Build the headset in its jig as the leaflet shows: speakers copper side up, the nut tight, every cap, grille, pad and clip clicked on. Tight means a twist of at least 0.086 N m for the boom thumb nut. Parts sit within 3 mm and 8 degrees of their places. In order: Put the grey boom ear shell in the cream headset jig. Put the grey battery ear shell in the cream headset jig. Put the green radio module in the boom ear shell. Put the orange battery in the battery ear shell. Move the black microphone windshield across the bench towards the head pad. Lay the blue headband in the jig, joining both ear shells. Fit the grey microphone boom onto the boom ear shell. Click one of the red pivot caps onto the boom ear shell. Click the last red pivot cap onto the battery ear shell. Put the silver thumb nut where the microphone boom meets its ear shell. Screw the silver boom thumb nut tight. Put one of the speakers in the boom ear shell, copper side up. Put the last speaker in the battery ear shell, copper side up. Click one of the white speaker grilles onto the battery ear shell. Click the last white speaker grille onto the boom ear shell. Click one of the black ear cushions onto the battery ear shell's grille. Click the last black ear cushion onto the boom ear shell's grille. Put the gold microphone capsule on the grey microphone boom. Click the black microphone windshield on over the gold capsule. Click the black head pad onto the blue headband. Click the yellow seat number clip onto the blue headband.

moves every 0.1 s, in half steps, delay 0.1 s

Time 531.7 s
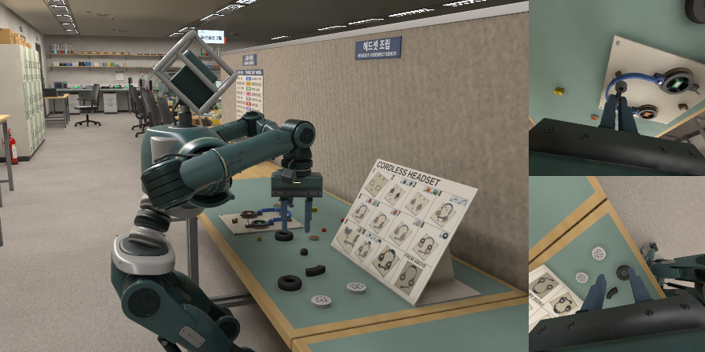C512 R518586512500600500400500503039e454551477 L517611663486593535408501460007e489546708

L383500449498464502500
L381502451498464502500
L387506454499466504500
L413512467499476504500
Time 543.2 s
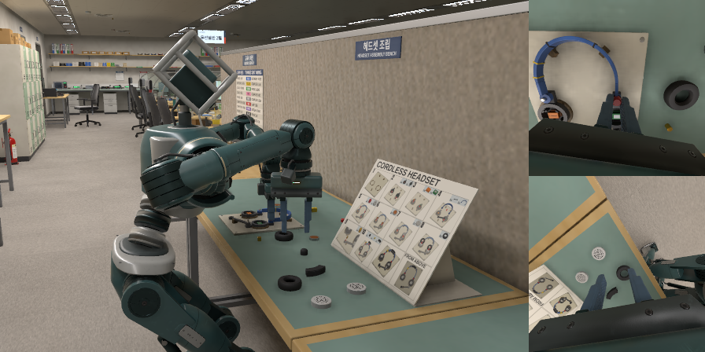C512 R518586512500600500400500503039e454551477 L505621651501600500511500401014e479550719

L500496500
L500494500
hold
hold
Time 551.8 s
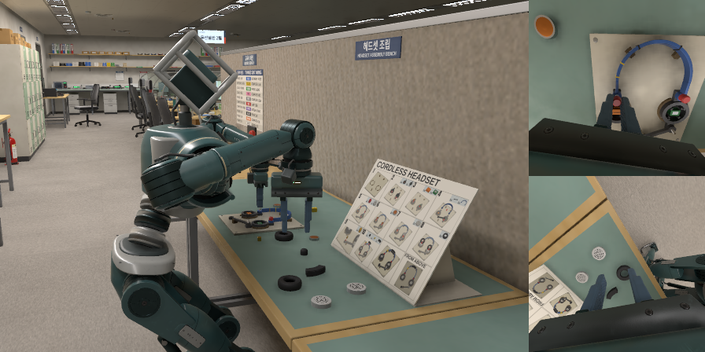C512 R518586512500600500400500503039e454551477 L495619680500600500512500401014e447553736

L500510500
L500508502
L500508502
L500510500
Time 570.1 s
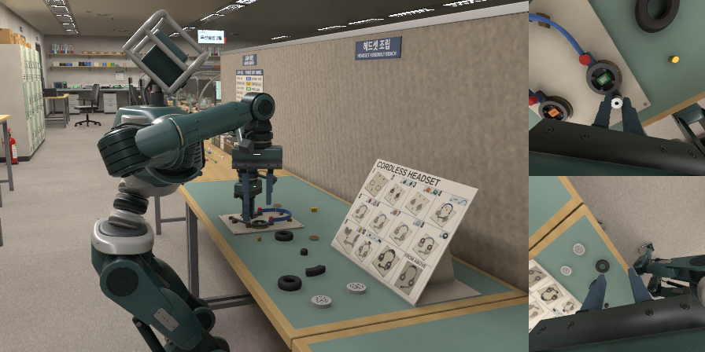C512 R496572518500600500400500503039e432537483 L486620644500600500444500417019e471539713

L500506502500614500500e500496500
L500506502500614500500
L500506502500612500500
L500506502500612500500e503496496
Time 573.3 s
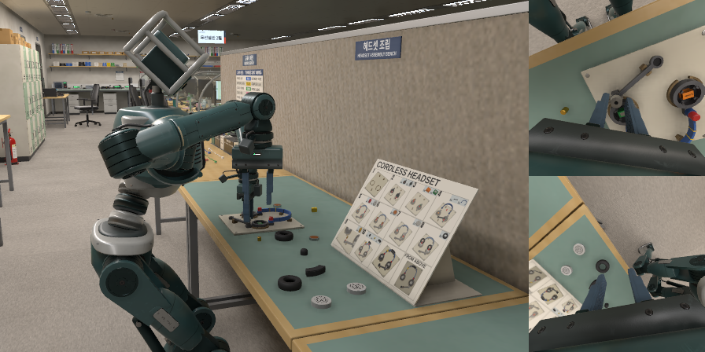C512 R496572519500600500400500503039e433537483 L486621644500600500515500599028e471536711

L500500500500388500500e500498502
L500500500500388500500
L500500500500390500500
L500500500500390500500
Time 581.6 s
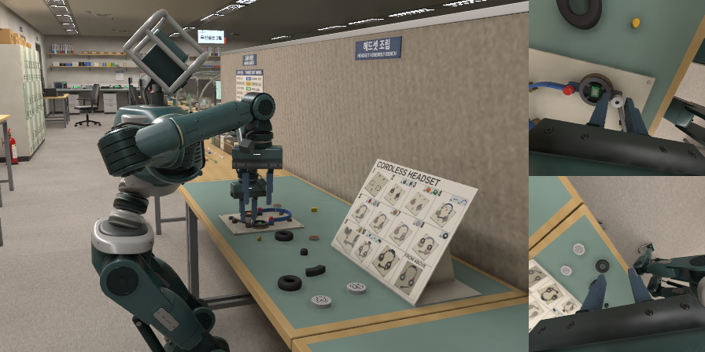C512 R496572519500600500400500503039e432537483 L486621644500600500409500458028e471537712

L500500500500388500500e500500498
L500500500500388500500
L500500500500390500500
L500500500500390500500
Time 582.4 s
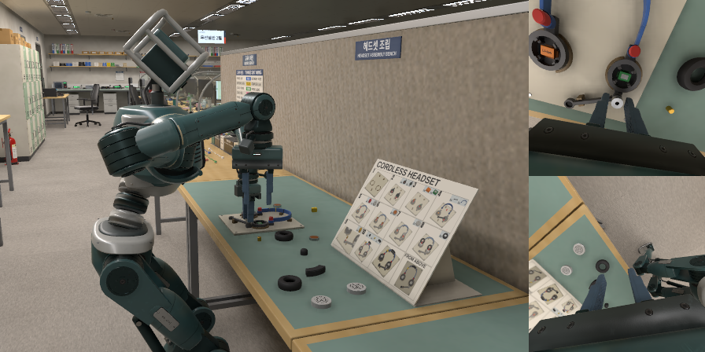C512 R496572519500600500400500503039e432537483 L486621644500600500549500413028e471539713

L500502500500390502500e500504498
L500500500500398502481
L500500500502436500500
L498500500500476500500
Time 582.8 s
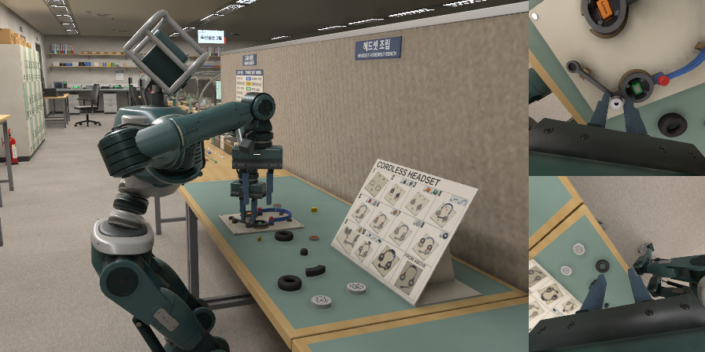C512 R497572519500600500400500503039e432537483 L486621644500600500597500475021e471540713

hold
hold
hold
L500504500500546500500
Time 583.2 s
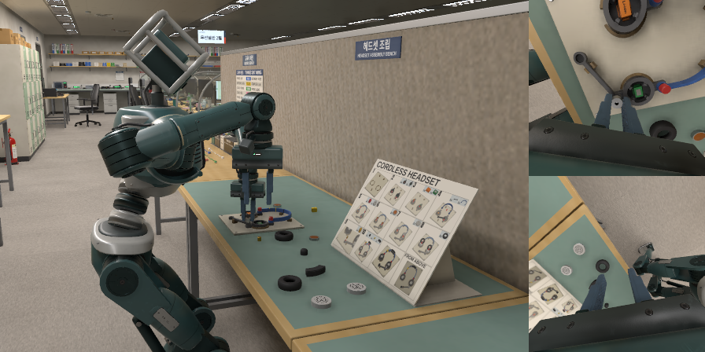C512 R497572519500600500400500503039e432537483 L486621644500600500599500486018e471540713

L500506500500592500500
L500506500500610500500e503494493
L500506500500612500500
L500506500500612498500
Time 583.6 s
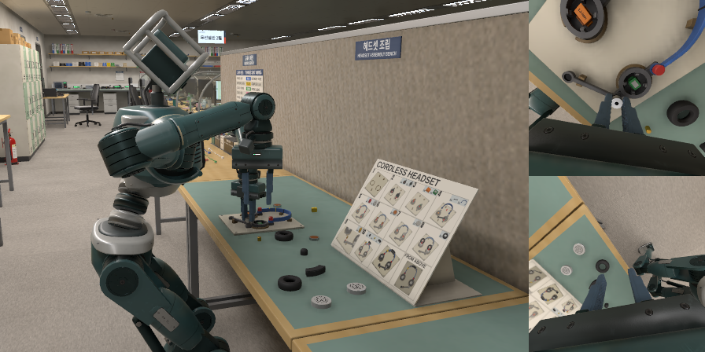C512 R496572519500600500400500503039e432537483 L486621644500600500578500438018e471539713

L500506502500610498500
L500506502500612500500
L500506502500612500500e500494498
L500506502500612498500
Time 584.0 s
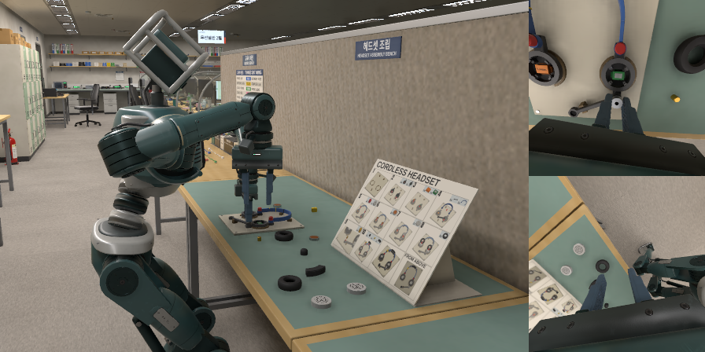C512 R496572518500600500400500503039e432537483 L486621644500600500508500400018e471539712

L500506502500612498500
L500506502500612500500e503496494
L500506502500612500500
L500506502500610500500
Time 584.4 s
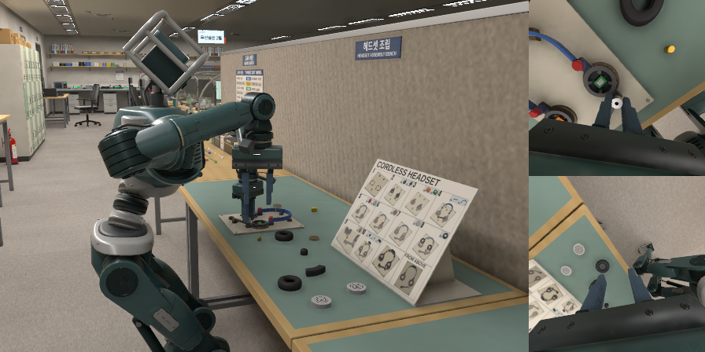C512 R496572519500600500400500503039e432537483 L486621644500600500431500427018e471537712

L500506502500610500500
L502506502500612500500
L502506502500612500500e501494496
L502506502500610500500
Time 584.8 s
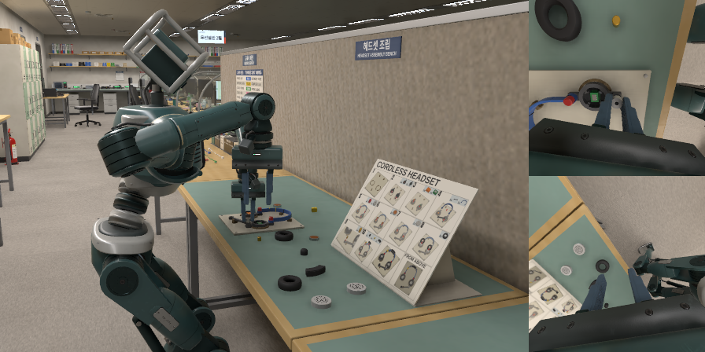C512 R496572518500600500400500503039e432537483 L486621644500600500400500501018e471537712

L502506502500612498500
L502506502498612498500
L502506500500612500500e503496496
L502506500500612500500
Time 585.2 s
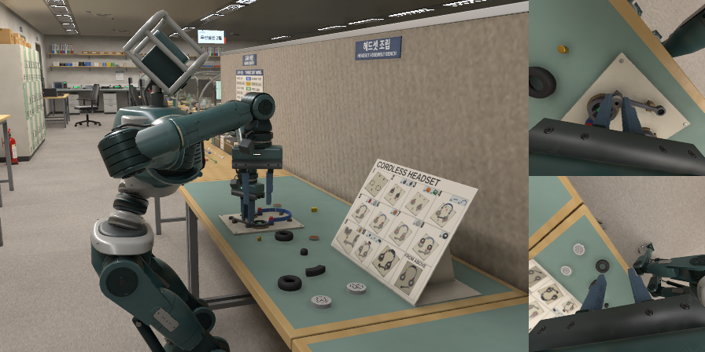C512 R496572518500600500400500503039e433537483 L486621644500600500432500573018e471536711

L504506501500612498500
L502506500498612498500
L502506500500612500500e500494500
L502506500500612500500
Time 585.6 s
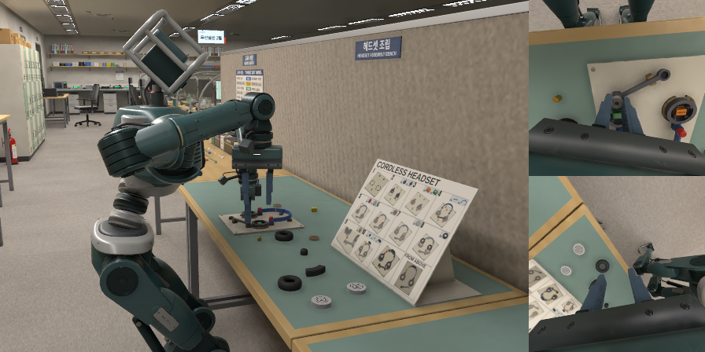C512 R496572519500600500400500503039e432537483 L486621644500600500508500600018e471535711

L502506500500612498500
L502506498498612498500
L502506498498604500500e503498496
L502506498500566500500
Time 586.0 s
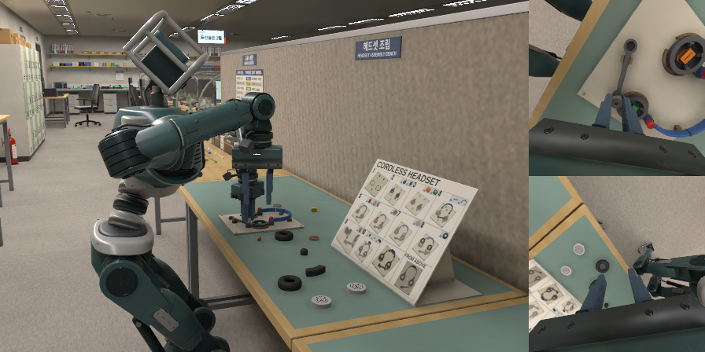C512 R496572519500600500400500503039e433537483 L486621644500600500579500562018e471535711

hold
hold
hold
L502506500498500500510
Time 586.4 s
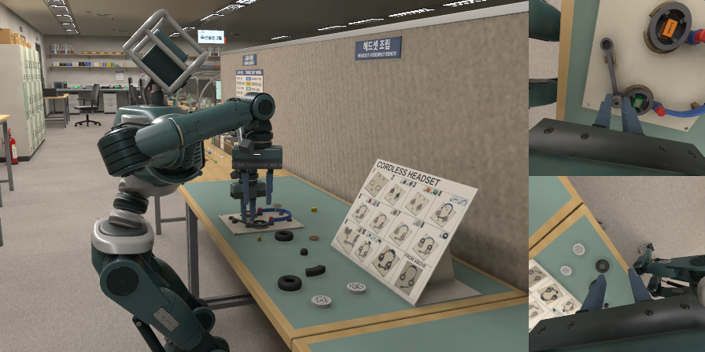C512 R496572519500600500400500503039e432537483 L486621644500600501593500537018e472534710

hold
hold
hold
L500500498500476500500
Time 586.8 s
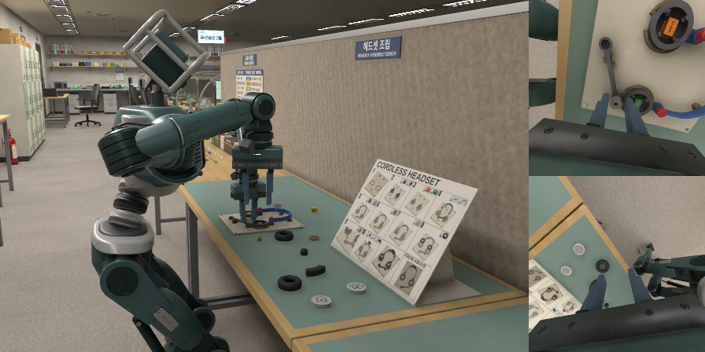C512 R497572519500600500400500503039e432537483 L486622644500600500593500537028e472534710

L500498498500434500500
L500498500500402500500
L500498502500392500500e498498502
L500498500500392502500
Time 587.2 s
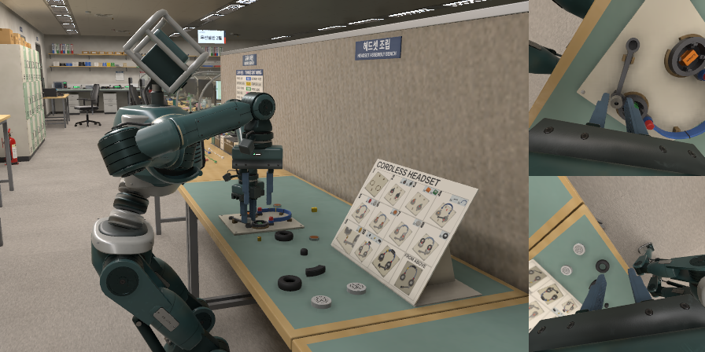C512 R496572519500600500400500503039e432537483 L486621644500600500562500579028e472535711

L500498500500392502500
L500498500500390500500
L500500500500390500500
L498500500500392502500e500498498
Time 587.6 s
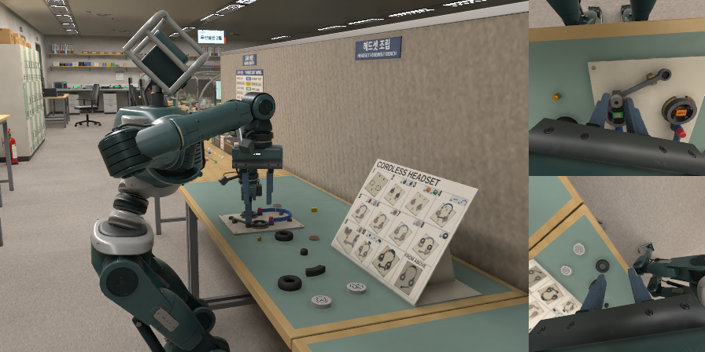C512 R496572519500600500400500503039e433537483 L486621644500600500486500599028e471535711

L500500500500390502500
L500500500500388500500
L500500500500390500500
L500500500500392500500
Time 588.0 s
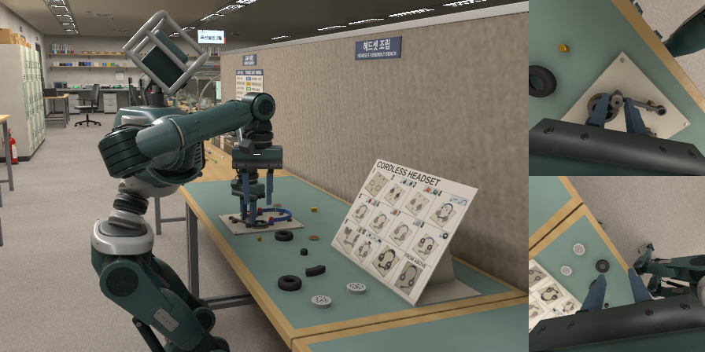C512 R496572519500600500400500503039e433537483 L486621644500600500418500557028e471535711

L500500500500390500500e500500500
L500500500500390500500
L500500500500392502500
L500500500500390502500
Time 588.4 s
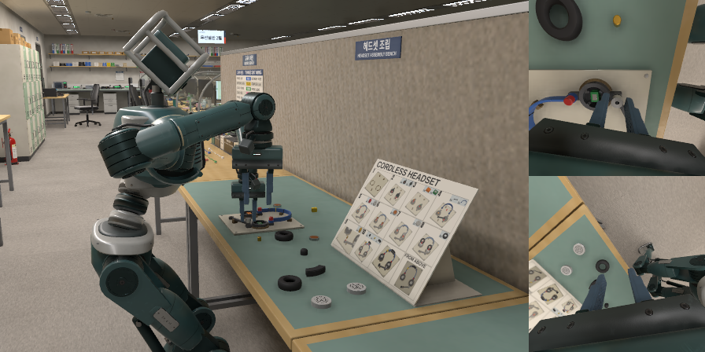C512 R496572519500600500400500503039e433537483 L486621644500600500402500480028e471536711

L500500500500390500500e500500500
L500500500500416500481
L500500500500458500500
hold
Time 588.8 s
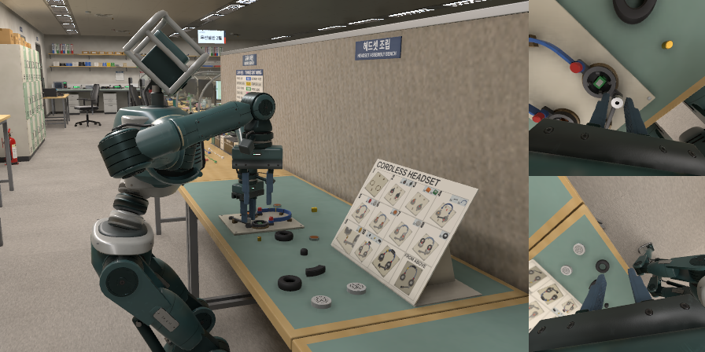C512 R496572519500600500400500503039e433537483 L486621644500600500437500423022e471537712

hold
hold
hold
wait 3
L502504500500544500500
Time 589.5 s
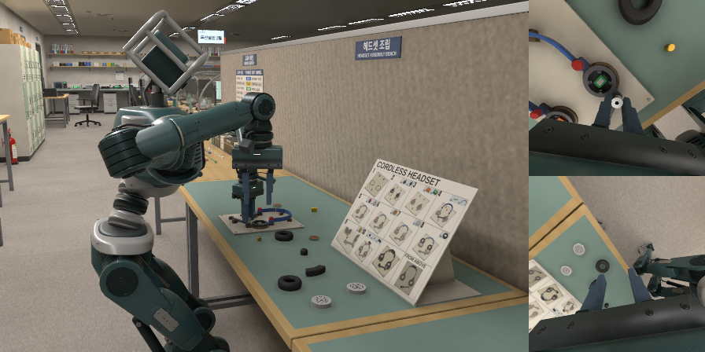C512 R496572519500600500400500503039e433537483 L486621644500600500438500422019e471537712

L502506500500588500500
L500506500500604498500e503496494
L500506500500604498500
L500506500500604500500
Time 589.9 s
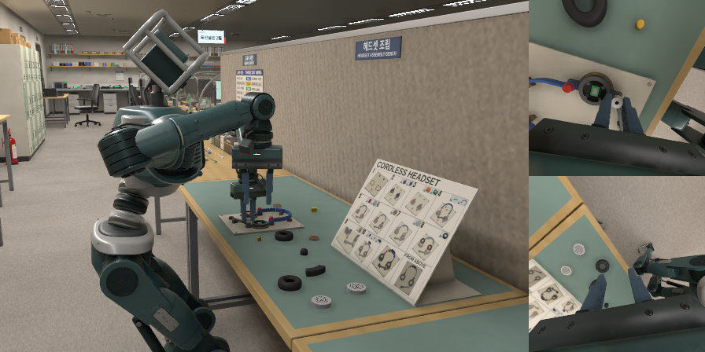C512 R496572519500600500400500503039e432537483 L486621644500600500404500471019e471536711

L502506500500606500500
L500506500500606500500e500498500
L500506500500606500500
L500506500500606500500
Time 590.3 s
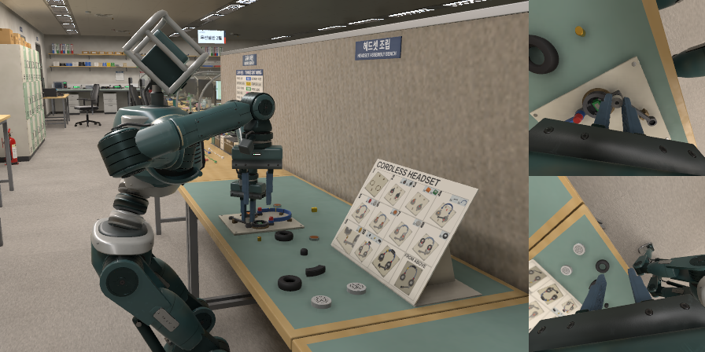C512 R496572519500600500400500503039e432537483 L486621644500600500411500546019e472536711

L500506500498608500500e500496500
L500506500498606500500
L500506500500598500500
L500506500500562500500
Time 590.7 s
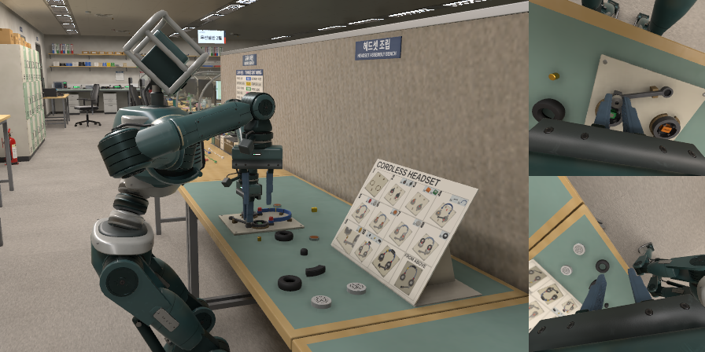C512 R496572519500600500400500503039e433537483 L486621644500600500469500595019e472535711

L500506500498524500500
hold
hold
L500506500500536500500
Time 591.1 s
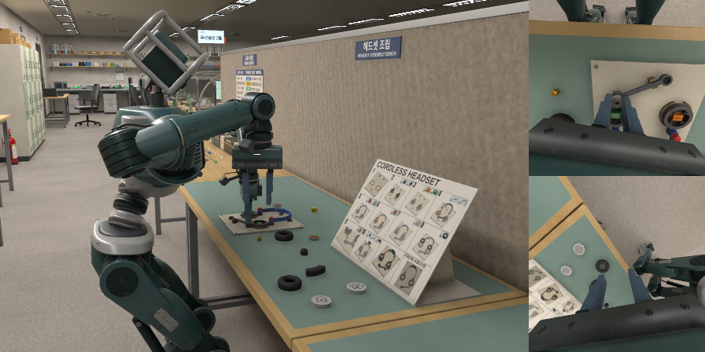C512 R496572519500600500400500503039e432537483 L486621644500600500487500599019e471535711

L500506500500566498500
L500506500500550500500e503496494
L500506500500522500500
L500506500500506500500
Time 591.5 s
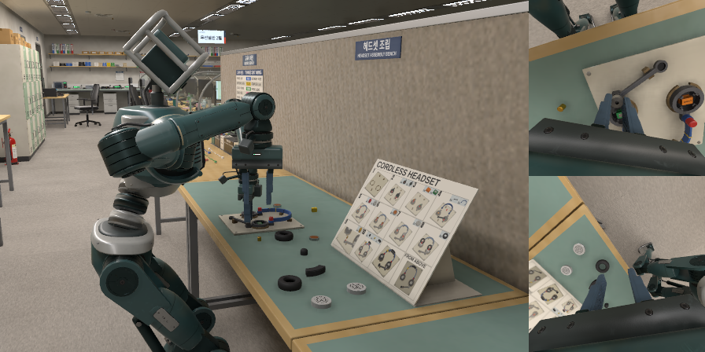C512 R496572519500600500400500503039e432537483 L486621644500600500517500599019e472535710

hold
L500506500500502500510
L500506500500502500508
hold
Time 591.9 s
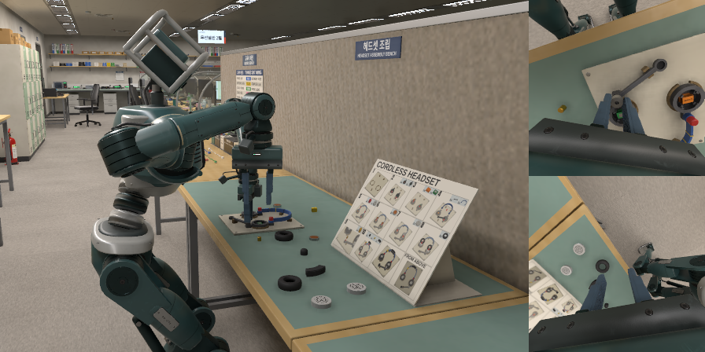C512 R496572519500600500400500503039e432537483 L486622644500600500519500598025e472534710

hold
hold
hold
L500476500
L502452498500498500522
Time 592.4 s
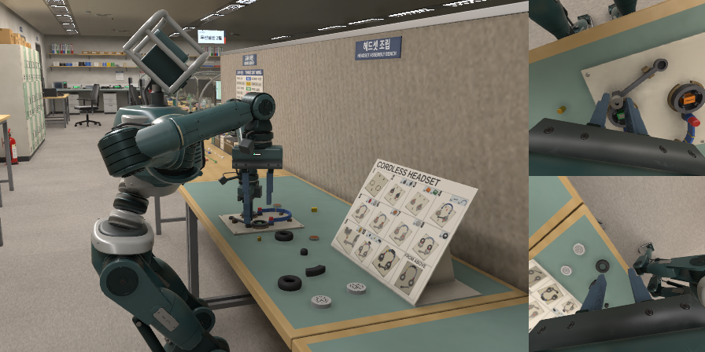C512 R497572519500600500400500503039e432537483 L486622644500600500519500598027e472535710

L518450491500488500500
L538464483500476500500
L564478472500456500500
L581490460500438500500
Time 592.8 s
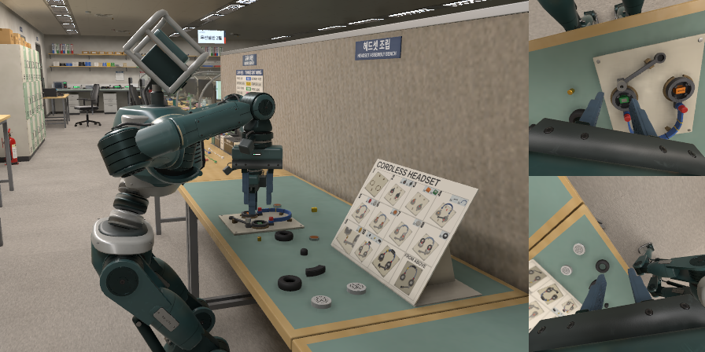C512 R496572519500600500400500503039e432537483 L492612642500600500506500600049e471530709

L589498458500428502500
L589498458500426500500e530508439
L589500458500426500500e527506434
L589502458500426500500
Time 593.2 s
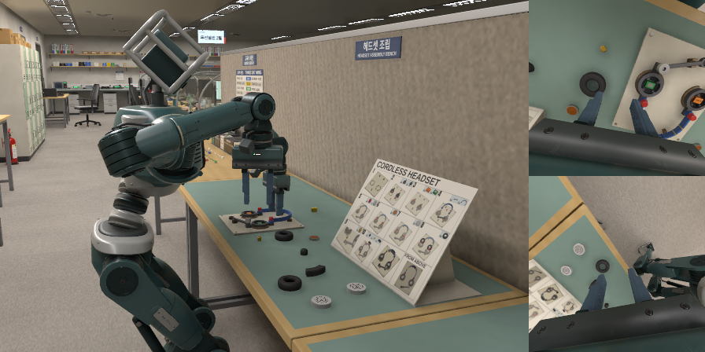C512 R497572519500600500400500503039e432537483 L511611633499600501455499589049e478532697

L592502456500426498500
L589504458498428498500
L587518460498426498500
L580534464500430498500
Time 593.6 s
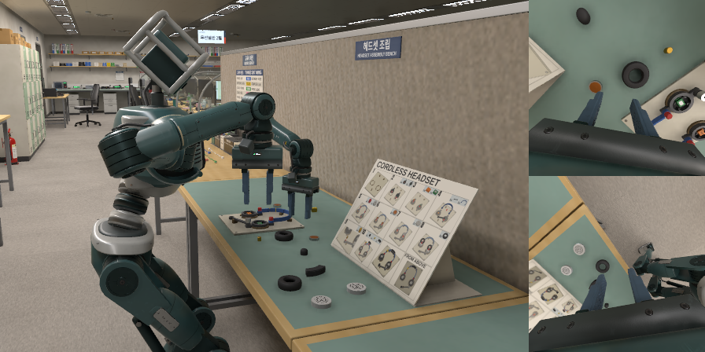C512 R496572519500600500400500503039e433537483 L530612624499600500415500552049e483536681

L551544477500448500500
L522548490500470498500
L506540499500486498500
L502526500
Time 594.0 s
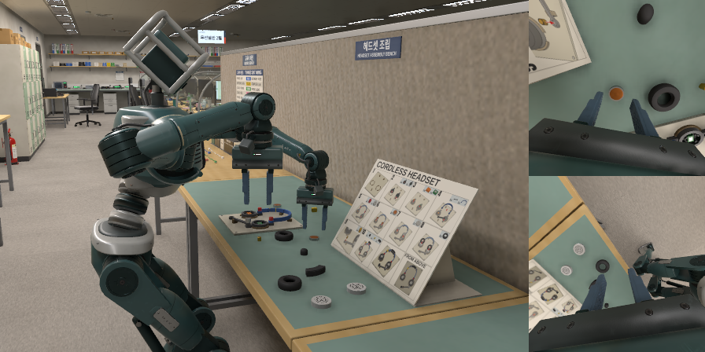C512 R496572519500600500400500503039e433537483 L540621620499600500402499521049e485545668

L500514500
L500508500
L500504500
hold
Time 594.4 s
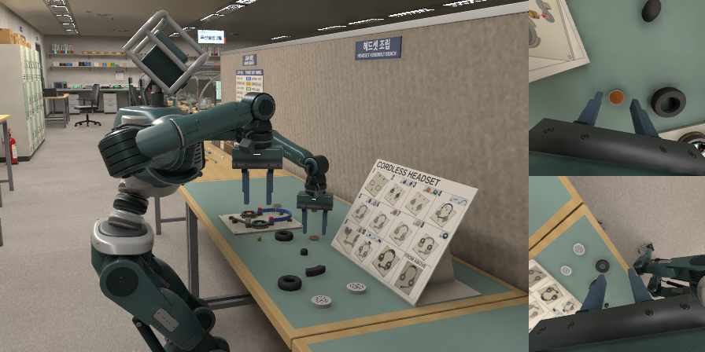C512 R496572519500600500400500503039e432537483 L540624620500600500402500520049e485548667

hold
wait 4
L500510502
L500520502
L502520500
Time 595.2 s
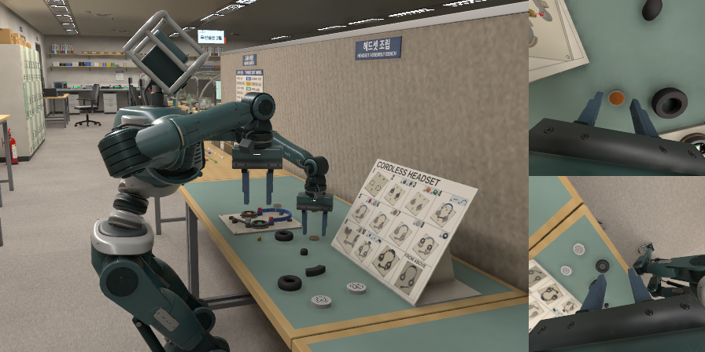C512 R496572519500600500400500503039e432537483 L540625620500600500402500520049e485548667

L500514500
hold
L500502500
hold
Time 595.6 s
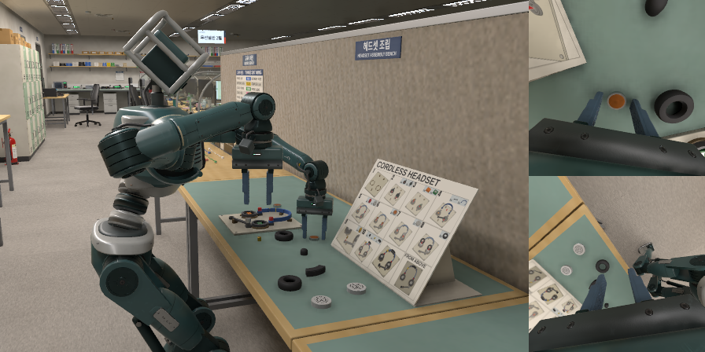C512 R496572519500600500400500503039e432537483 L540628620500600500402500520049e485550667

L500500500500500500474
hold
hold
hold
hold
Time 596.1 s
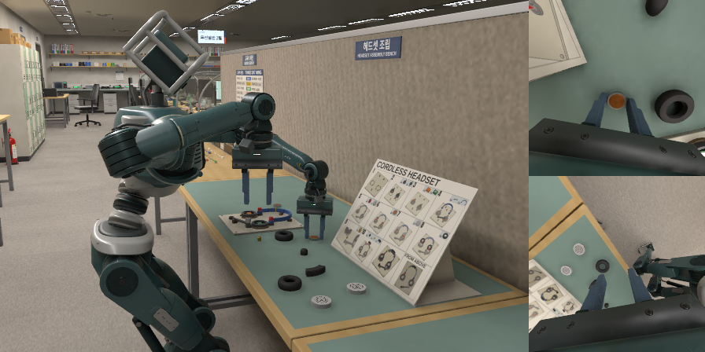C512 R496572519500600500400500503039e432537483 L540628620500600500402500520032e485550667

hold
hold
L500500500500500500490
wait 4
L500480498
L500460500
L495446503500496500500
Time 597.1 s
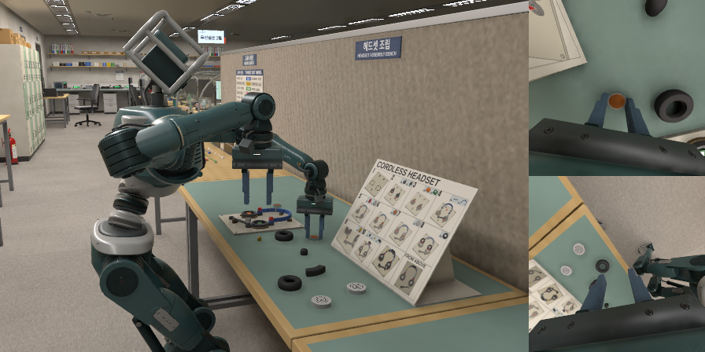C512 R497572519500600500400500503039e432537483 L540626620500600500402500520030e485549667

L486440510500490500500
L460444527500482500500
L428458545500474500500e484430586
L410476558500470502500
